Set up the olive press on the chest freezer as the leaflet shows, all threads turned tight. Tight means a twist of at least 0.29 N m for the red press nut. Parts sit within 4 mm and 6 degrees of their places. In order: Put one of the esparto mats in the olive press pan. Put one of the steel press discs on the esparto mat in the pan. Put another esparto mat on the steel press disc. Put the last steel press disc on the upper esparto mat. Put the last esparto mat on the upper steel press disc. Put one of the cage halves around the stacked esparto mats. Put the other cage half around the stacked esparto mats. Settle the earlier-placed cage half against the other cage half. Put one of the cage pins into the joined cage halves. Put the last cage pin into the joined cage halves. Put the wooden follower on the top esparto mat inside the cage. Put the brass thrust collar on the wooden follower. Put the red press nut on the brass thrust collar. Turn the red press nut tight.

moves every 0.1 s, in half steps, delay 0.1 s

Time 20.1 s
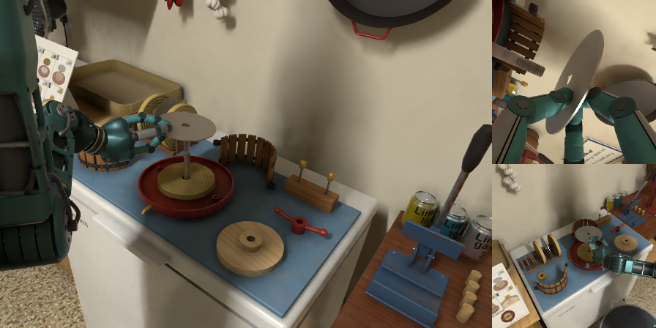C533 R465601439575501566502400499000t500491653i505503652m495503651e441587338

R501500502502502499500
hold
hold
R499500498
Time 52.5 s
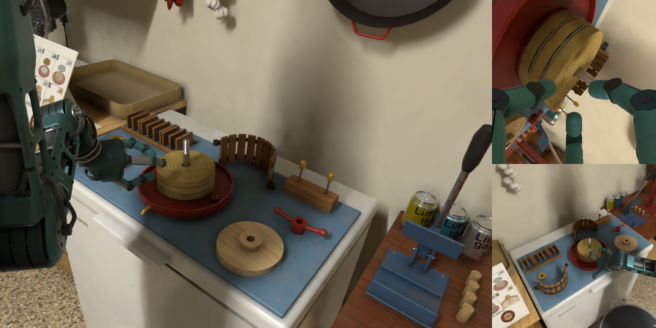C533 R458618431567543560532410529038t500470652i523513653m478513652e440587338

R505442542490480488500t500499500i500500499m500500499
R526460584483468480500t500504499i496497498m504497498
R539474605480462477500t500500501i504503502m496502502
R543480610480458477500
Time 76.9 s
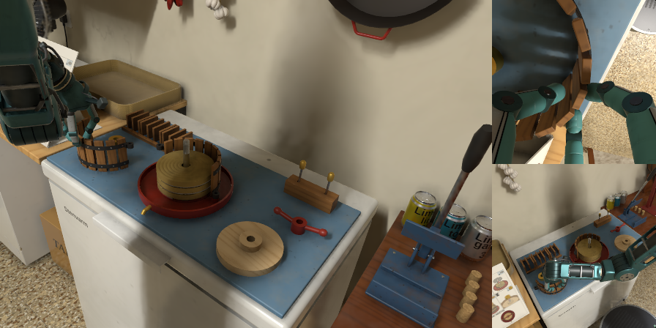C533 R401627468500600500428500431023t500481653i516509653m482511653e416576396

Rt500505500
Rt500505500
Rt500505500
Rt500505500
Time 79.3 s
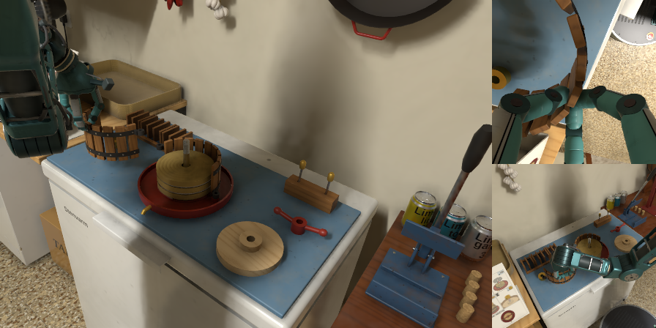C533 R412610456505600497427502431004t500487653i507504648m492505648e420579392

R586454427i483479482m516481484
R592464427497498499500i483479482m516481484
R597474428499498503500i484479482m515480484
R602488432502498506500i484479483m514480485
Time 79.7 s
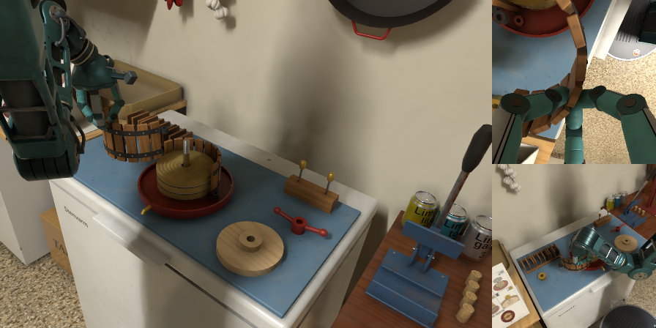C533 R431601441506600497428502430004t500487653i507504648m492505648e428584382

R605500435504500507500t500536472i485478483m514480485
R596506445504502505500t500537472i485478483m513480486
R577508459503502503500i486478483m513480486
R549506476503500501500i486478483m512480486
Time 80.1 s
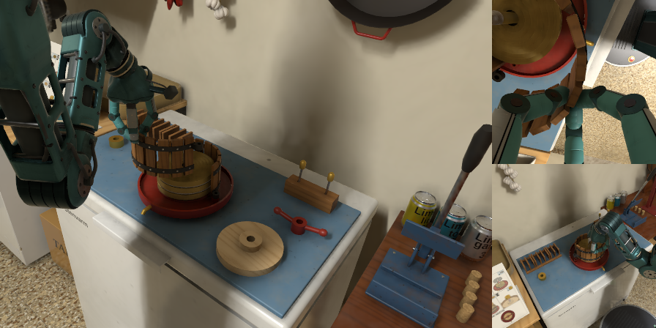C533 R452601428500600499428499431004t500487653i507504648m492505648e436588369

R520502491i487478484m512480487
Rt500537471i487477484m511479487
Ri487477484m510479487
Ri488477485m510479488
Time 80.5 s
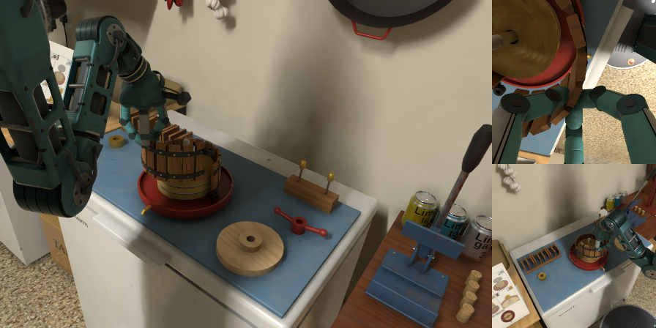C533 R457602426499600500428499431004t500487653i507504648m492505648e437588365

R496506499501502497500i488477485m510479488
R489518497505504494500i488477485m509479488
R486528496505502494500i488477485m509479488
R491536499t500538470i488477485m509479488
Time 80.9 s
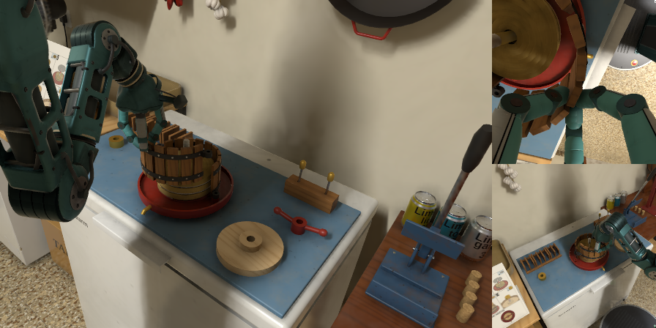C533 R455605426502600502427502432004t500487652i507504648m492505648e436589363

R501538502i488477485m509479488
R504538505i488477485m509479488
R506538506i488477485m509479488
R507538508i488478485m509479488
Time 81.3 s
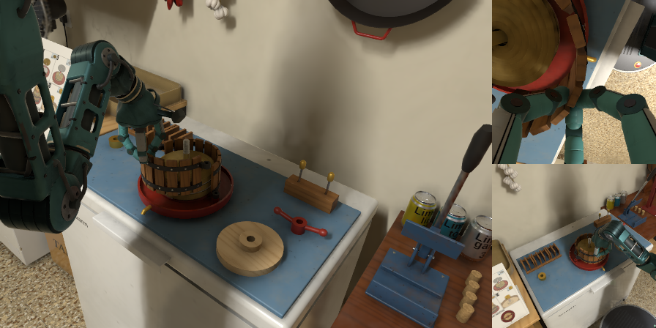C533 R455613427502600502427503432004t500487653i507504648m492505648e436589357

R507534508i488478485m509479488
R507528510i488478485m509479488
R510522512t501538469i488478485m509479488
R511514513i488478485m509479488
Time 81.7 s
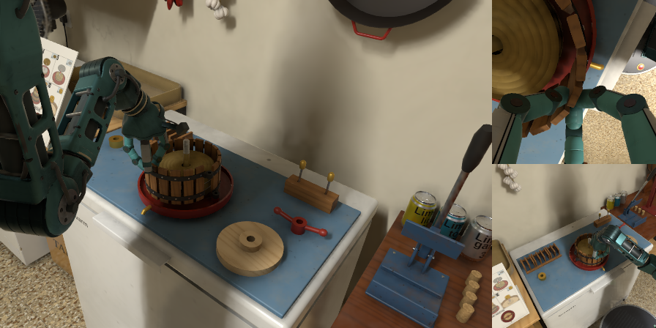C533 R457621429502600502427503432004t500487652i507504648m492505648e435589355

R511508513t501538469i488478485m509479489
R507508510t501538469i488478485m508479489
R504508505t500522487i492490493m506491495
Rt500500501i499500500m501500500
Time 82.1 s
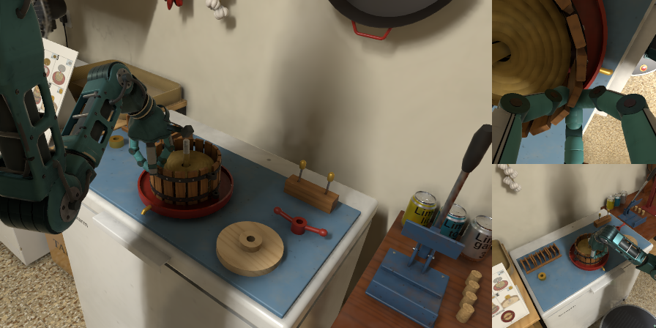C533 R459623431502600502427503432004t500487652i507504648m492505648e436589357

Rt500499500i501500500m499500500
Rt500499500i502501500m499501500
Rt500499499i502501500m498501500
Rt500499499i503501500m497501500
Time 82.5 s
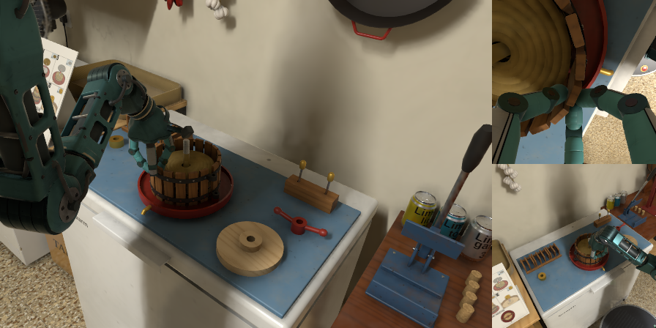C533 R459623431503600502427503432008t500484653i509505648m491505649e436589357

Rt500490499i511506502m489506502
Rt500490499i512507503m488507503
Rt500493500m491505503
Ri504502502
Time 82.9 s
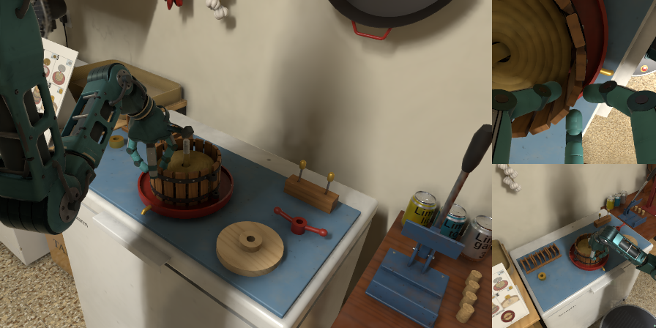C533 R459623431503600502427503432030t500475652i519511650m481511651e436589356

hold
Rt500501500i501500501
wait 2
R501500502499504503500t500505500i496498500m504498500
R499498504495508506500t500505500
Rt500505500i496498500m504498500
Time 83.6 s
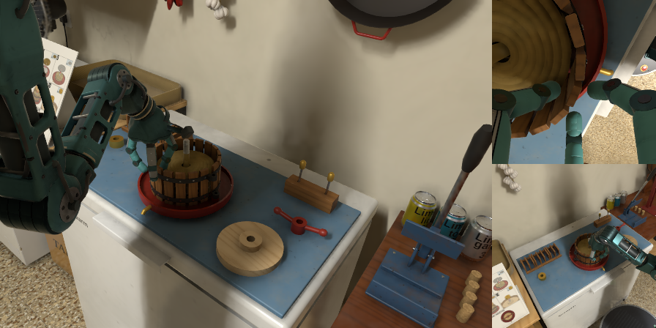C533 R459623431502600502426503432032t500476653i521512652m479512652e436589357

Rt500505500i496498500m504498500
Rt500505500i496498500m504498500
Rt500505500i496498500m504498500
Rt500505500i496498500m504498500
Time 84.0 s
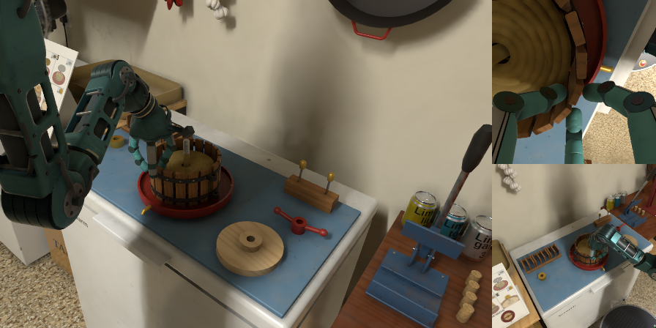C533 R459623432500600500425500434020t500483653i516509652m484509652e436589359

Rt500503500i496498500m504498500
Rt500499500i496498500m504498500
Ri496498500m501500500
Rt500507497i493496496m507496496
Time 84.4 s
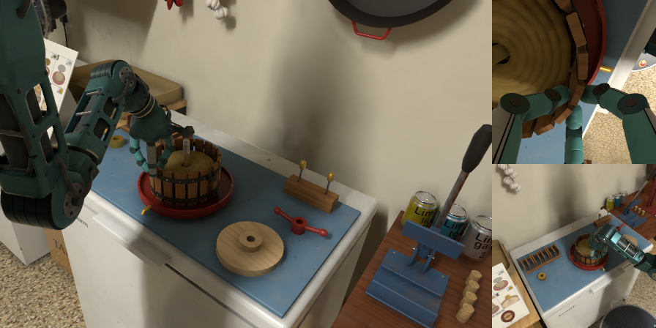C533 R459623432500600500425500434012t500486653i512507653m488507653e436589359

Rt500520490i479488485m522487485
Rt500531480i468482471m533481471
Rt500533477i467481469m533481469
Rt500534476i470482471m530482471
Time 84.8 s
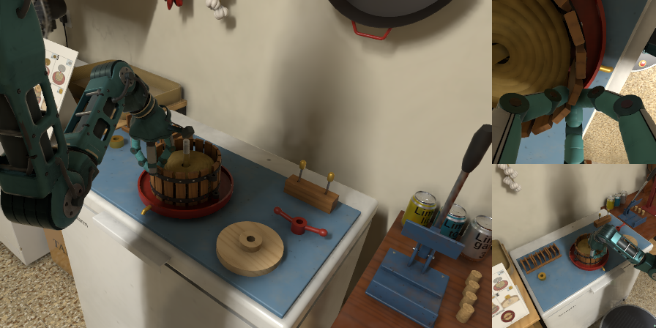C533 R459623432500600500425500434003t500486652i507504650m493504650e436589359

R503500501t500533477i471483472m529483472
R506500500500498500500i471482472m529483472
R506498500500496500500
R506498500500496500500
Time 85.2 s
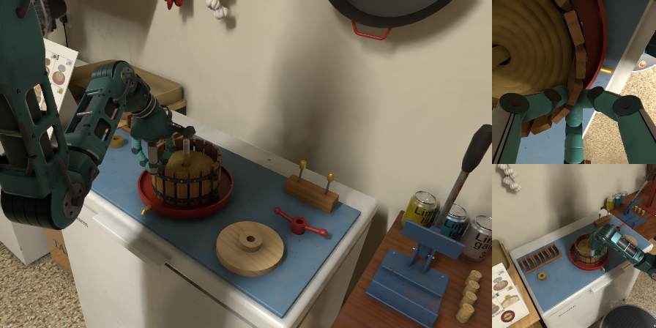C533 R459623432500600500425500433002t500486652i506504649m494504650e436589359

R507498502t500533476i471482472m529482472
R505500503500498500500i471482473m529482473
R503500501t500534476i472482473m529482473
Ri472482473m529482473
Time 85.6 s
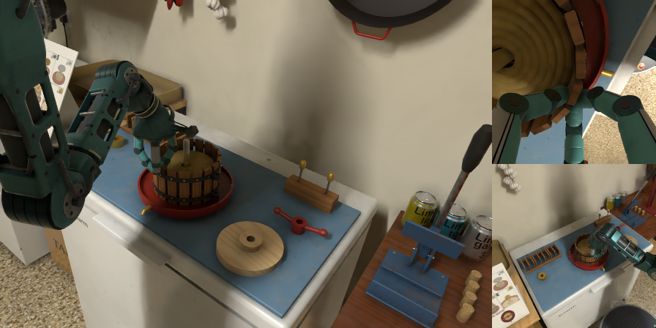C533 R461623432500600500427500432002t500486652i506504649m494504650e436589359

Ri472481473m528482473
Ri472481473m528482473
Ri472481474m528482473
R497498499500498500500i472481474m528481473
R497498497500496500500i473481474m528481473
Rt500534475i473481473m528481473
Ri473481474m528481473
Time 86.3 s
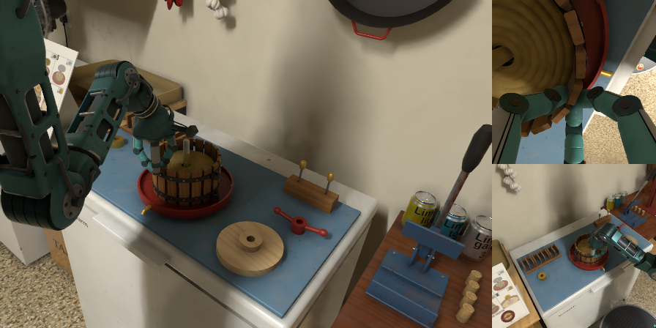C533 R460623432500600500428500431002t500486652i506504650m494504650e436589359

Ri473480474m528481473
Ri473480474m527481473
R498500501i473480474m527481473
Ri474480474m527481473
R496500499i474480474m527481473
Rt500535475i474480475m527481474
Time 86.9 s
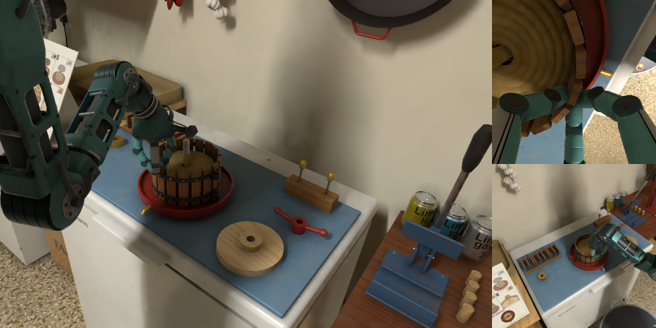C533 R460623432500600500428500431002t500486652i506504650m494504650e436589359

Ri474480475m527481474
Rt500535474i474480474m527481474
Ri474480475m527480474
Rt500528482i479485482m521485482
Rt500510495i493494495m508494495
Rt500499500i501500500m499500500
Rt500499500
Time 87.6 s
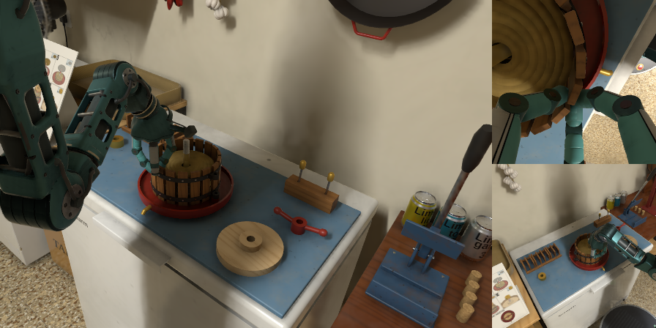C533 R460623432500600500428500431003t500485653i507504650m493504650e436589359

Rt500499500i501501500m498501500
Rt500499500i502501500
Rt500496499i506504500m494504500
Rt500490499i514508501m487508501
Ri512507502m488507502
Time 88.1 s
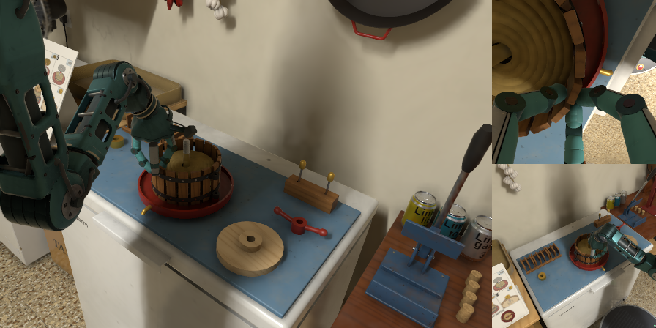C533 R460623432500600500428500431010t500482653i510506650m491505650e436589359

Rt500496500
hold
hold
R500474500
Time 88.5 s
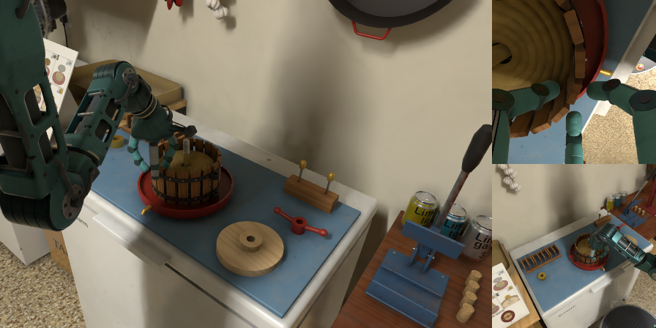C533 R460623432500600500428500431033t500474652i521512652m479512652e436589359

R501446502
R508434512500502500500t500504499i496498499m504498499
R519434526501504497500t500501500i500500501m500500501
R536436547501506497500t500504498i495497498m505497498
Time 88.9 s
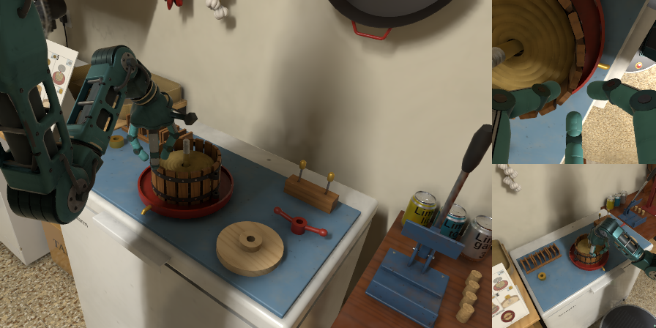C533 R460614433500600500428500431032t500476652i521512652m479512652e437588364

R555444562501508497500t500499501i501501501m498501501
R575468566499512498500
R589494562497514499500t500498501
R591520555498516501500
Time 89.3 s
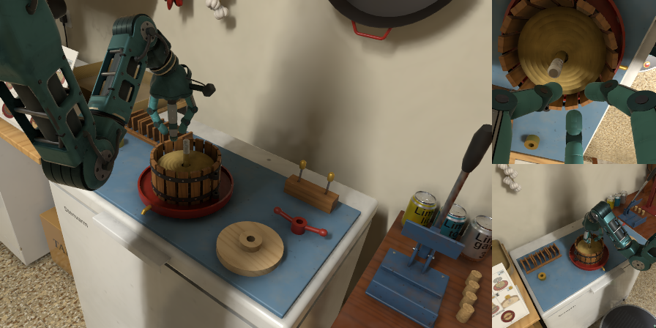C533 R471603445502600501423502436030t500476652i520511652m480512652e443585381

R586540546501514502500
R568542535501512502500
R548534525503510501500
R523522514
